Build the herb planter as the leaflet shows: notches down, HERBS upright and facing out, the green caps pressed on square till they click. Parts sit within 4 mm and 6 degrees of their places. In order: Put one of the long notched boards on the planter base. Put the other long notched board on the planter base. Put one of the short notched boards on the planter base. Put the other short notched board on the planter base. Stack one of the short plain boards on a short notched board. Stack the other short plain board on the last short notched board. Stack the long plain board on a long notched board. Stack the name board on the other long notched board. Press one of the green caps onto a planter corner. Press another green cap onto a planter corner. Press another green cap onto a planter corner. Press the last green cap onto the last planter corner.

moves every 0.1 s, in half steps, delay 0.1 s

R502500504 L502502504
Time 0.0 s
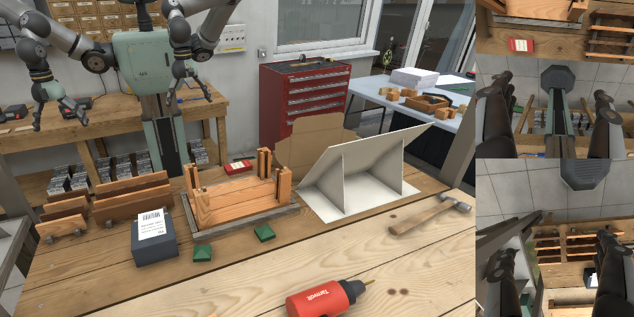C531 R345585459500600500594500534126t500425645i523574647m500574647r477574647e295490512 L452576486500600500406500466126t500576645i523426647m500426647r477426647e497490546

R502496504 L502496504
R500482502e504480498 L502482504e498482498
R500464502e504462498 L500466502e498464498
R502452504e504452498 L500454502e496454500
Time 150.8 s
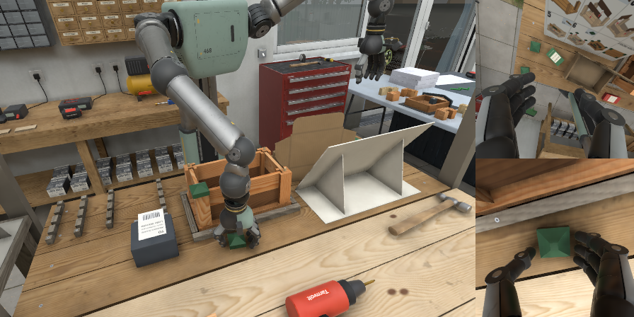C531 R493654385498599511598500518060t500461645i523539646m500539646r477538647e453542426 L619565497500600500418500443064t500542645i523460647m500460647r477460647e596476566

Rt500508499i500495500m500495500r500495500
Rt500515497i500492499m500492499r500491499
Rt500516497i500491499m500491499r500490499
Rt500522494i500487498m500487498r500486498
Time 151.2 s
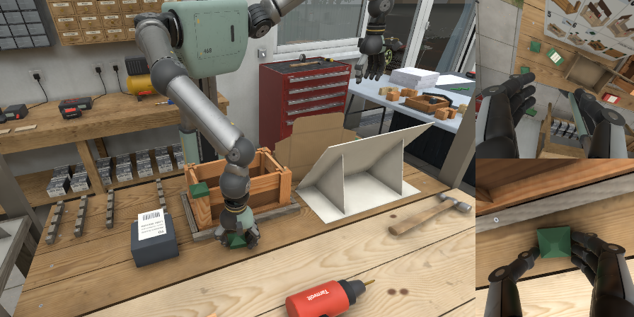C531 R493654385498599511598500518046t500470644i523534646m500534646r477531646e452542425 L619565497500600500418500443064t500542645i523460647m500460647r477460647e596477566

Rt500522493i500485497m500484497r500487497
Rt500523493i500483497m500482497r500488498
Ri500482497m500481497
Rt500521494i500483497r500497500
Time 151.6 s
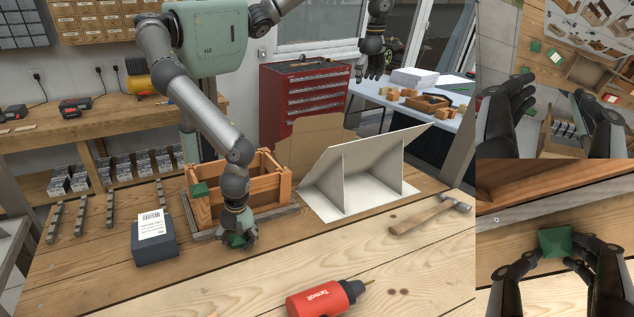C531 R493654385498599511598500518044t500473643i523533646m500535647r477517644e452542425 L619565497500600500418500443064t500542645i523460647m500460647r477460647e596477566

Rt500518494i500484497m500482496r500500501
R498500501t500515496i500485498m500483497r500503501
R498490501t500514496i500486498m500484497r500503501
R499476498t500513497i500487498m500485498r500503501
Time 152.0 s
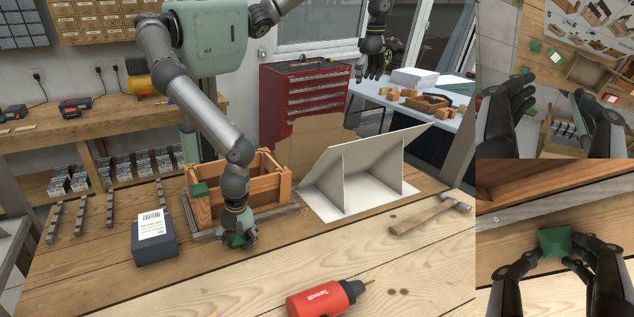C531 R493653384498599511598500518044t500472644i523533647m500534647r477519644e452541425 L619565497500600500418500443064t500542645i523460647m500460647r477460647e596477566

R499450491t500513497i500488498m500486498
R498428489t500512497i500489498m500487498r500502501
R495404496r500502500
R489388505503500501500t500512497i500490498m500488498e465420480
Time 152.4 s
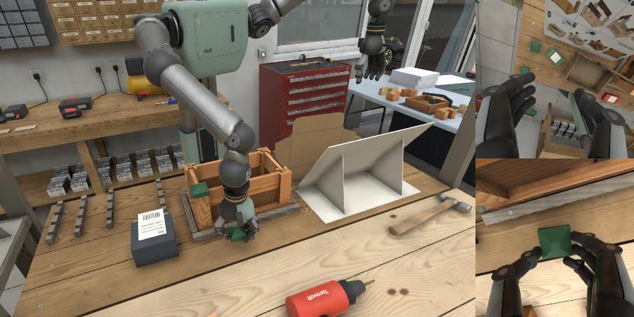C531 R493638382498599511598500518045t500471644i523533647m500534647r477521645e447531422 L619565497500600500418500443064t500542645i523460647m500460647r477460647e596477566

R481384518t500511497e453416483 Le499500491
R473386532501498502500r500501500
R469390544
R459406558503498501500e428426500
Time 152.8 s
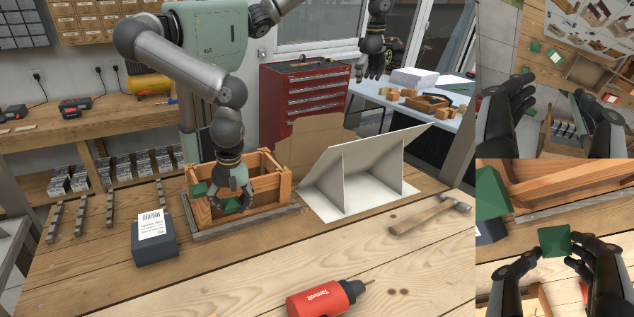C531 R489613388498599511598500519045t500471644i523532647m500534647r477522645e433514419 L619565497500600500418500443064t500542645i523460647m500460647r477460647e596477566

R449430572502496499500e421438504
R436458585501496502500t500513497e413464507
R428484593501494502500e410488509
R427498596503492501500e417498512
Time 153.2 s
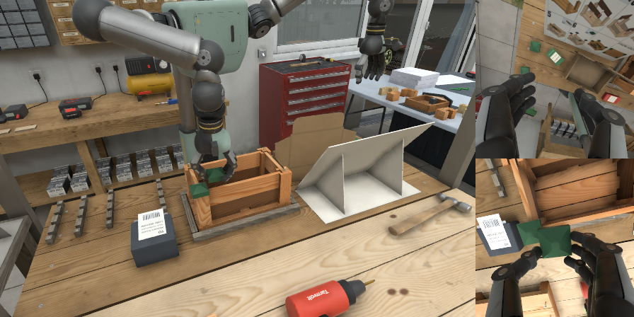C531 R476602405497599510597500522045t500471644i523532647m500534647r477522645e412505420 L619565497500600500418500443064t500542645i523460647m500460647r477460647e596477566

R426504599503490501500e419504515
R430506594503488501500e427508517
R438510584501488502500e443508516
R452512568501490502500
